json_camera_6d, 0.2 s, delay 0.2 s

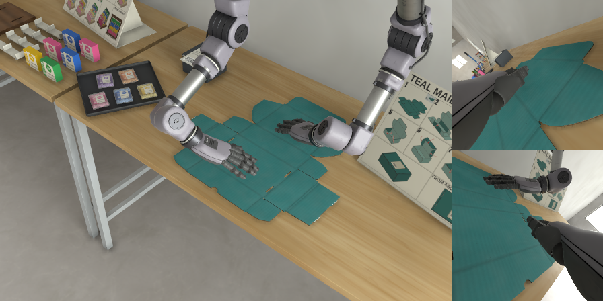R -16 56 1505, 10 75 66, 99 -1 -13, 28, tips 55 104 75, 30 144 97, 5 149 106, -20 145 98, -44 120 89. L 235 -3 1622, -8 63 77, 42 72 -55, 29, tips 55 -104 74, 30 -142 97, 5 -153 103, -20 -145 98, -44 -123 85. Base. Camera 1915, 0 -74 -67
{"right": {"position": [-0.016, 0.056, 1.505], "rotation": [0.090, -0.665, 0.741, 0.991, -0.012, -0.132], "gripper": 0.028, "thumb": [0.055, 0.104, 0.075], "index": [0.030, 0.144, 0.097], "middle": [0.005, 0.149, 0.106], "ring": [-0.020, 0.145, 0.098], "little": [-0.044, 0.120, 0.089]}, "left": {"position": [0.235, -0.003, 1.622], "rotation": [0.903, -0.278, 0.328, 0.422, 0.723, -0.547], "gripper": 0.029, "thumb": [0.055, -0.104, 0.074], "index": [0.030, -0.142, 0.097], "middle": [0.005, -0.153, 0.103], "ring": [-0.020, -0.145, 0.098], "little": [-0.044, -0.123, 0.085]}, "base": [0.000, 0.000, 0.000]}

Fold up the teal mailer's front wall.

{"right": {"position": [-0.028, 0.064, 1.471], "rotation": [-0.030, -0.668, 0.744, 0.990, -0.124, -0.071], "gripper": 0.030, "thumb": [0.055, 0.104, 0.075], "index": [0.030, 0.144, 0.097], "middle": [0.005, 0.153, 0.103], "ring": [-0.020, 0.145, 0.098], "little": [-0.044, 0.122, 0.085]}, "left": {"position": [0.197, 0.034, 1.601], "rotation": [0.761, -0.427, 0.489, 0.618, 0.708, -0.343], "gripper": 0.029, "thumb": [0.055, -0.104, 0.074], "index": [0.030, -0.142, 0.097], "middle": [0.005, -0.153, 0.102], "ring": [-0.020, -0.145, 0.097], "little": [-0.044, -0.124, 0.084]}, "base": [0.000, 0.000, 0.000]}
